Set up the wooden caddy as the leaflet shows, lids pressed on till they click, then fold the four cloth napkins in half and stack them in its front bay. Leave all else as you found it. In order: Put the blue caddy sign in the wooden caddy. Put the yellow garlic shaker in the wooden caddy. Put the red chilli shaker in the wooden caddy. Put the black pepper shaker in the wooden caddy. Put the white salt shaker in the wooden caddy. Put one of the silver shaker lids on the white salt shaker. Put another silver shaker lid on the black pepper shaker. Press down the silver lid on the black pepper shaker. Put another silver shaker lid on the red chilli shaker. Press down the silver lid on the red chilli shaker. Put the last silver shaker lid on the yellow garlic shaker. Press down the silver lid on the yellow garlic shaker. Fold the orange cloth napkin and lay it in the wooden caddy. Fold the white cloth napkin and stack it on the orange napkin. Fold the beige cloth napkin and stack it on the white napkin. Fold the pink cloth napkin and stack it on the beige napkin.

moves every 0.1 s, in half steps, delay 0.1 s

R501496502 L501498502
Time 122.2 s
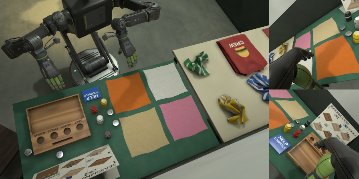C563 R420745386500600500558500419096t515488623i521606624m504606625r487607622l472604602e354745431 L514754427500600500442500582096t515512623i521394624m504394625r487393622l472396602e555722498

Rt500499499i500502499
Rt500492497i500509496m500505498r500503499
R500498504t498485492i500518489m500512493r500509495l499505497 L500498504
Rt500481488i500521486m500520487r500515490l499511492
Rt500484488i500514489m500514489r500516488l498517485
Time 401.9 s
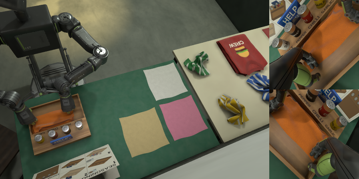C563 R379796348481594529551534421018t515530624i524563625m506563626r490540566l479539559e301744370 L427798366494594534485466593018t515470624i523438625m507436625r490460566l479461559e475752431

Rm500500499
Ri501507501 L498504501
R497494499 L498494501m500499501
R498482501500500500500t500494500i501514501m500507500 L499482503500500500500t500507500i501483502m500492501
R504466507493500495500t500491500i500516500m500509500 L502466508492500498500t500509500i501482501m499491500
R508452514485500490500t500494500i500504499m500506500 L505450513480500497500t500506500i500492500m499496500
R512446521479498487500t500489500i499505499m500511500 L506444519475500496500t500511500i499496498m500491499
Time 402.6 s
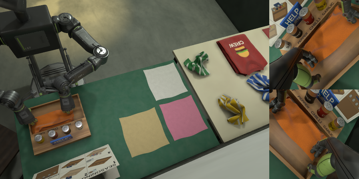C563 R380790348485596524552528419036t515523624i524578626m506571625r490540566l479539559e299742370 L428792367495596527484472595038t515477624i525419627m506428626r490460566l479461559e478749433

R514446522476498486500i500502499 L510444522472500495500i499501499
R514450517476500486500 L509450520472500495500
R513458516479500487500 L507458517476500497500m500498500
R507468512484500488500 L505468513480500497500
R505476509488500491500e489490504 L503476510486500499500
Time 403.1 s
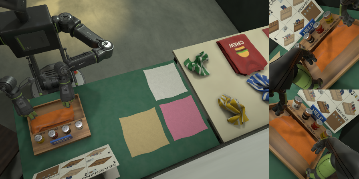C563 R384778352497600504555504416050t515515624i524580625m506580625r490540566l479539559e295738372 L430779371500600504484496599050t515486624i524420626m507421625r490460566l479461559e484746441

R503486505 L500486504493500499500
hold
hold
L499500503
hold
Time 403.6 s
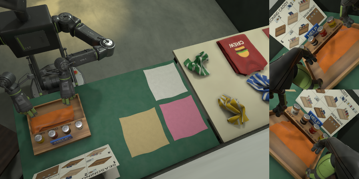C563 R384776352499600501555501416050t515514624i524580625m506580625r490540566l479539559e294737372 L430778371500600500484500599051t515486624i524420626m507421625r490460566l479461559e485745442

B500502500
R499498503 B500505500
B500511500
B501517500
B501523500
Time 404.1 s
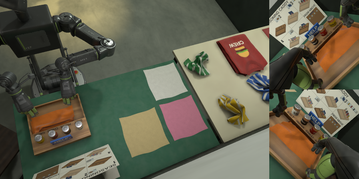C563 R386776353500600501555501416050t515514624i524580625m506580625r490540566l479539559e298737374 L432778372500600501484499599051t515486624i524420626m507421625r490460566l479461559e489745443

B501528500
B501533500
B501538500
B502543500
B502548500
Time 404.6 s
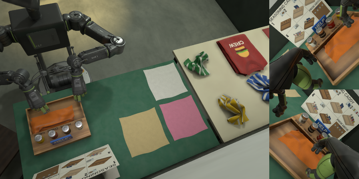C563 R403776359500600501555501416050t515514624i524580625m506580625r490540566l479539559e317737380 L450778378500600501484499599051t515486624i524420626m507421625r490460566l479461559e507745450

B502551501
B502555501
B502559500
B502562500
B502565500
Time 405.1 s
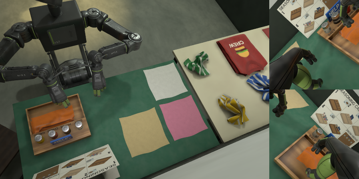C563 R436776370499600501555501416050t515514624i524580625m506580625r490540566l479539559e346737390 L482778389500600501484499599051t515486624i524420626m507421625r490460566l479461559e537745460

B502567501
B502568500
B503570500
B503570500
B502571501
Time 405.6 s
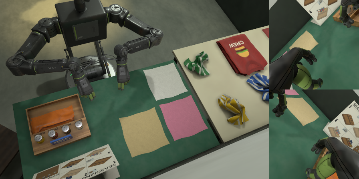C563 R468776382499600501555501416050t515514624i524580625m506580625r490540566l479539559e382737402 L514778400500600501483499599051t515486624i524420626m507421625r490460566l479461559e573745472

B502571501
B502570500
B503568500
B503567500
B502566500
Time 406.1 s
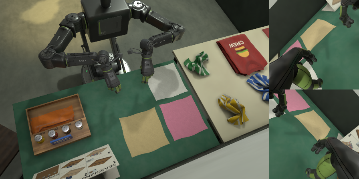C563 R505776395499600501555501417050t515514624i524580625m506580625r490540566l479539559e419737415 L551778413500600500483500599051t515486624i524420626m507421625r490460566l479461559e609745485

B502564500
B502560501
B502557501
B502554500
B502549500
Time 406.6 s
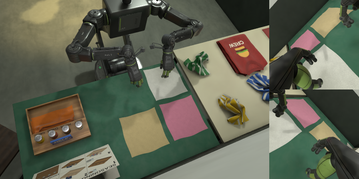C563 R540776407499600501555501417050t515514624i524580625m506580625r490540566l479539559e450737426 L586778426500600501483499599051t515486624i524420626m507421625r490460566l479461559e640745496

B502545500
B501540500
B501536500
B501531500
B501526500
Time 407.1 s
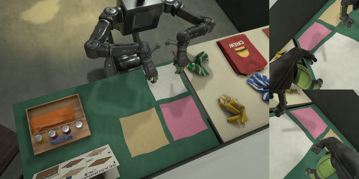C563 R560776414499600501555501417050t515514624i524580625m506580625r490540566l479539559e470737433 L606778433500600500483499599051t515486624i524420626m507421625r490460566l479461559e661745504

B501520500
B500514500
B500508500
hold
hold
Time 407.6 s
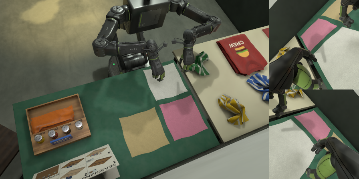C563 R567776416499600501555501417050t515514624i524580625m506580625r490540566l479539559e477737435 L613778435500600500483499599051t515486624i524420626m507421625r490460566l479461559e667745506

hold
hold
hold
R499500503t500499500m500501500 L501500502t500501500i500499500m500499500
R495508498500502500500 L498508496500498500500
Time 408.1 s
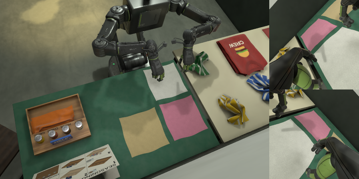C563 R566777416499600501555501417050t515514624i524580625m506580625r490540566l479539559e476737435 L612778435500600501483499599051t515486624i524420626m507421625r490460566l479461559e667745506

R489520492500506500500 L495520491500494500500
R485532490499510498500 L493534488500492500500
R483542489497510499500 L495544487500490500500
R484550491498512501500 L494548489500488500500
R487554493498512501500 L495554491500488500500
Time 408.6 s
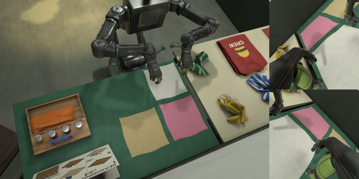C563 R563785413500600500549501413051t515514624i524580625m506580625r490540566l479539559e474742435 L611787432500600501477499597052t515487624i524419626m507420625r490460566l479461559e665750503

R494552497499510498500 L497552495498490501500
R498548501499506498500 L499548498500494500500
R499538503e500516500 L499538503
R499528503e500508500 L499526503
R499512503 L501512502
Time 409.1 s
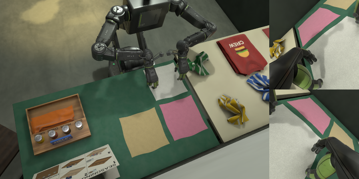C563 R562799412500600500543500410051t515514624i524580625m506580625r490540566l479539559e474748435 L611800431500600501471499596052t515487624i524419626m507420625r490460566l479461559e663757502

hold
L501498502
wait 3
R500498500
L498496501
hold
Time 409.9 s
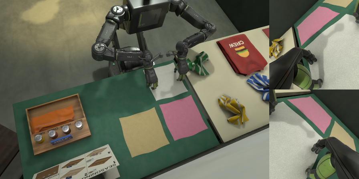C563 R562799412500600500543500410051t515514624i524580625m506580625r490540566l479539559e474748436 L611801430500600501471499596052t515487624i524419626m507420625r490460566l479461559e663757502

hold
L501498502
hold
R500502500 L501502502
R500508500 L499508503
R499512503 L499512503
R499512503 L501512502
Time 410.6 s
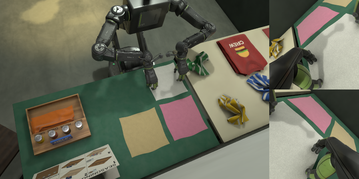C563 R562800412501600500543499410051t515514624i524580625m506581625r490540566l479539559e474748435 L611802430500600500471500596052t515487624i524420626m506420625r490460566l479461559e663758502

Ri500501501m500500501 L501514502500500500500
hold
Rt501499501
R499510503 L501512502
Lm500499501
hold
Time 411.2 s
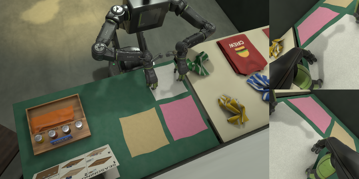C563 R562800412501600500543499410051t515514625i524580626m506581625r490540566l479539559e474749435 L611802430500600499471500596052t515487624i524420625m506420625r490460566l479461559e663758502

Ri499501499
L499512503
Rt501498500
Lm500498501
Li500499500
R499510503501500502500 L499510503t500499501
hold
Rt502498500
L501510502
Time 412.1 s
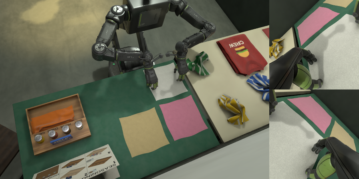C563 R562800412500600499543499410052t515513624i523581625m506580625r490540566l479539559e474748435 L611802430500600500470500596052t515486625i524419625m506420625r490460566l479461559e663758502

Ri501500501m501500501
Lm500497501
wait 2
Lt500500499m500497500
hold
Rt501498501
Ri500499499m500501500 L501510502503500501500i500501500m500497501
hold
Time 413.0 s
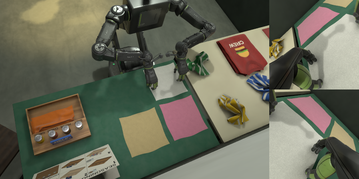C563 R562800412500600499543499410052t515513625i524581626m507580625r490540566l479539559e474748435 L611802430500600500470500596052t515487624i524419625m506420625r490460566l479461559e663758502

hold
Ri500501500m499501500
L499510503500500500500m500496501
R499508503503500501500t501497500 L500510504499500498500
hold
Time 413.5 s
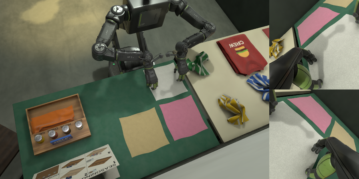C563 R562800412500600500543500410051t515514625i524580625m506581625r490540566l479539559e474748435 L611802430500600499470501596052t515487624i524420625m506420625r490460566l479461559e663758503

Rm500500501 L501510502t500500501
hold
Ri500500501 Li500499500
L501510502
Rt501499499
hold
R499510503t500501500m501500501 L501510502500500500500t501501500
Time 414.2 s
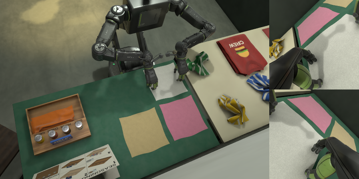C563 R562800412500600500543500410054t516512624i524580626m506580625r490540566l479539559e474748435 L610802430500600499470501596052t515486624i524419625m506419625r490460566l479461559e663758502

R499510503500500500500t499501500
Ri500500499 Lm501498501
Rt499502500
hold
Ri500501500 Lm500498501
L501510502503500501500
Rt498502501
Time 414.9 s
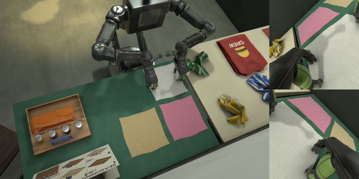C563 R562800412501600499543499410053t516512624i524580625m506580625r490540566l479539559e474749435 L611802430500600499470501595052t515486624i524419625m507419625r490460566l479461559e663758502

hold
Rt498503500 L499510503500500500500
hold
R498510501501500502500t497503499
hold
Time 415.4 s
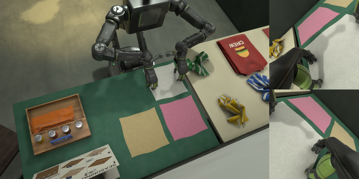C563 R562800412500600499543499410052t515513624i524581625m507580625r490540566l479539559e474749435 L611802430500600499470501595052t515487624i524419625m506419625r490460566l479461559e663758502

Rt498506499i500495500m500495500 Lt500496500i500505500m500504500
Rt500505500m500495500 Lt500495500m500505500
Ri500495500m500495500 Li500505500
Rt501505500i500496500m500499500 Li500505500m500501500
R499510503i500496500 Li500505500
Ri500496500 Li500505500
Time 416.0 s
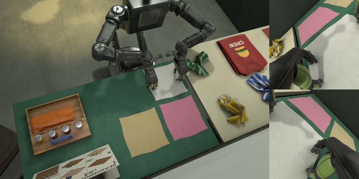C563 R562800412500600499543499410046t514515624i524573625m506580625r490540566l479539559e474749435 L611802430500600499470501595048t515486624i524427625m506420625r490460566l479461559e663758502

Rt501500500i500496500m500499500 L501508502t500499500i500505500m500501500
Ri500496500m500499500 Li500505500
R499508503i500496500 L501510502i500506500
Ri500496500 Lt500499500i500506500
Lt500494500i499504499m500502500
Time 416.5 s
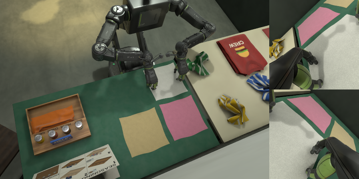C563 R562800412500600499543499410045t514515624i524569625m506580625r490540566l479539559e474749435 L611802430500600499470501595047t515488624i524431626m506421625r490460566l479461559e663758502

Ri500495500m500501500 Lt501484498i499508498m500507499r500500498l500500498
R498510505t501505500i500498500m500498500 Lt502474495i498512496m500511497r500500497l501500497
Rt501515498i499493498m500494499r500501498l500500498 Lt502472494i499513496m500511497r500500497
Rt502524496i498488497m500489498r500500497 Lt502475495i499509498m500509498r500500497l501499497
Rt502526494i498486496m499489497r500500497l501500497 Lt501485496i499507499m500507499r500500497
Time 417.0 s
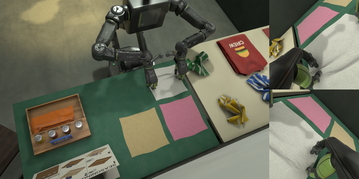C563 R562800413500600500543500410034t514520624i523564624m506573624r490540564l479539558e474749435 L611803430500600500470500595008t516462620i523444622m506433622r490460562l479461556e663759502

Rt503524494i499489497m499491498r500500497 Lt501493498i499506499m499507499r500500497l500500498
R501506497t502518495i500493499m500493499r500500497l501501498 L499508503t501494499i499508499m499506499r500500497l500500498
Ri500495500m500494500r500500497l501501498 Lt501493498i499508498m500505499l500500498
R498506501t500507498i499495499m500495499r500500497l500500498 Lt501491498i499509498m500504500r500499498l500499498
Rt501509497i499493498m500495499l500500498 Lt501490497i499510497m500504500r500499498
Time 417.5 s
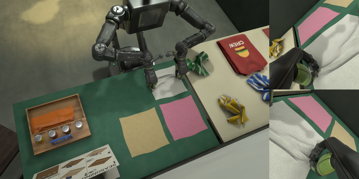C563 R562801412500600500543500410002t517540620i522554623m506562622r490540560l479540554e474749435 L611802430500600499470501595000t517459620i522446624m506443621r490460558l479460553e663759502

Rt501511497i499492498m500495499r500501497l500500498 L500512504t501489496i499511497m500504500l500499499
R500510500l500501498 Lt501488495i498513496m500504499r499499499l500499499
Rt500512496i499491498m500497500 L497512504t502490496m500504499
R498510501t500513495i499490497m500497500r499501499l500501499 Lt502491497i497512496r500499499
Rt501514495i498490497l500501499 Lr500498499
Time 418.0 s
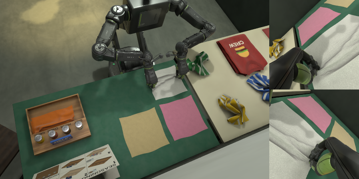C563 R562800412500600499543499410000t517540621i523552624m506556621r490541557l479541552e474749435 L611802430500600498470502595000t515454619i523450625m506446621r490459557l478458551e663759503

Rt501515495i498489497m500497500r500501499 L495512507t503490497i497512496m500504499
Rt502515495r500502499 Li497512495m500505499
Ri498489496m500497499 Lt503489496i497513495
R497512504t503515495i497489496m500495498 Lt503488495i497514494m500506498
hold
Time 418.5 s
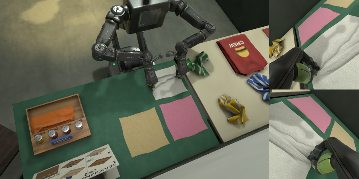C563 R562800412501600499543499410000t515543622i524550625m506555623r490543556l478541551e474749435 L610802430500600498471501596000t512455621i518450625m506447623r490457556l478458551e663759502

R497510504t502509497i498494497m500497499r500499502l500499501 L503508505t504489496m499505498
R499506503t501498501i500504500m500502501r500499504l501498506 L506506506t505489496i503513495
R499500503502500504500t500490502i500510500m500506502r500496507l501498505 Lt505489496m500504498
R499492503t500487503i499512500m500507502r500498507l500499503 L500504504t504490496i500512495
R498480501t500482502i499517500m500509501r500499505l500500502 Li496508496
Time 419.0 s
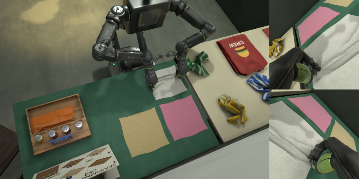C563 R562800412499600500543501410009t515536624i524558625m506560625r490540563l479539556e475748435 L611802430500600499470500595000t514455621i525454624m506448623r490457556l478458551e663758503

R498472501t500491501i500509501m500505501r500501503
R501472502t500486500i500514500m500513500r500500502l501500502 Lt503491497
R501478502i500509500m500511500
R501484502t500493500l500500502
R500490500 Li497508497
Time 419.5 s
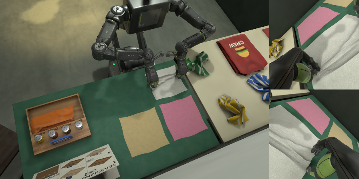C563 R562794412499600500543501410043t515518624i523576625m507576625r490540566l479539559e474746435 L611802430500600499470500595000t514454621i524453624m507447623r490457556l478458551e663758502

Rl500500501
hold
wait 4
R500498504
hold
hold
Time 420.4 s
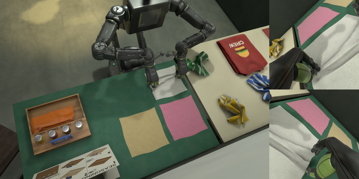C563 R562794412499600500543501410044t515517625i523576625m507576625r490540566l478539559e474746435 L611802430500600500470500595000t514454622i523454624m506447623r490457556l478458551e663758502

R501500502
hold
Rt500506500i500496500m500495500 Lt503492497
R504498498502500499500 L499500503502500499500t502497498i499502499m499502499r500501502l500500501
R508500493i500496501m500495500 L499496503504500500500t502505501i500495500m500497501r500501504l501502505
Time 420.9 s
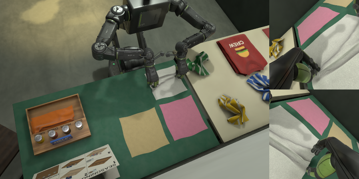C563 R562794412499600501543501410036t515521625i523573625m506572625r490540566l478539559e475746435 L611802430500600500470500595000t514455622i523454624m506447623r490457556l478458551e663758502

R510502490503500501500i500500501m500499500 L501492502t501521503i501479501m500485502r500502508
R511502491t501508498i500497499m500496499r500500498l500500499 L501490502t502521503i500477501m500485502r500501504l501502506
R506506494t500501500i500498500m500499500r500501500l501500500 L500490500t501516502i500483501m500488501r500500502l500501504
R502510499t500499500 L497494499i500493500r500500502l500500502
R499512503m500502501r500500501l500500501 Ll500500501
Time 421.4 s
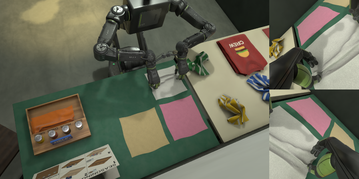C563 R564796410499600502543502410029t515525624i523570626m506569625r490541566l479539559e477747435 L611801430500600502470498595031t515476625i524431626m506431625r490459563l479461559e663757502

R499512503t500498500 L498500501m500499500r500500502
R499512503 L501504502r500500502
R501510502 L501506502
R501506502 Lr500501501
R499504503 L499500503
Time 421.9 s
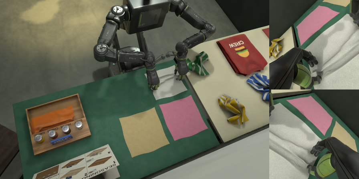C563 R564799410499600502543502410032t515523624i523570626m506571626r490540566l478539560e477749435 L611802430500600502470498595032t515477625i524430625m506430625r490460566l479461559e663758502

hold
Li499499500
R500498500
hold
hold
Rm500500499 L501502502
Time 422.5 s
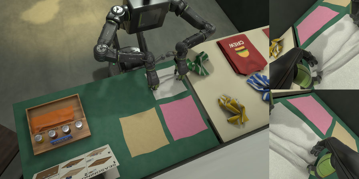C563 R564800410499600502543502410032t515523624i523570626m506570625r490540566l478539560e477749435 L610802430500600501470499595032t515477625i523430625m506430625r490460566l479461559e663758502

R499504503 L501506502
R499510503 L501508502
R499514503 L501510502
Rm500500501 Li501500500
Ri501501500
R499510503
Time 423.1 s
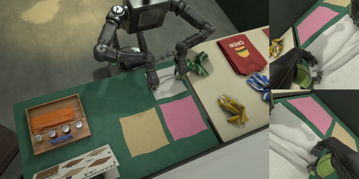C563 R565800410500600501543501410031t515523624i523569625m507570625r490540566l478539560e477750435 L611802430500600501470499595033t515477625i524430625m506430625r490460566l479461559e663758502

hold
Ri501502500
Li500499501
hold
Ri501502501 Lt500499500
L499508503t500498499
Rt500504500i500498501m500496501 L499508503503500501500t500493499i500505500m500504500
Ri500496500 Lt500495500m500505500
Rt500504500i500495500m500495500 Li500506500m500505500
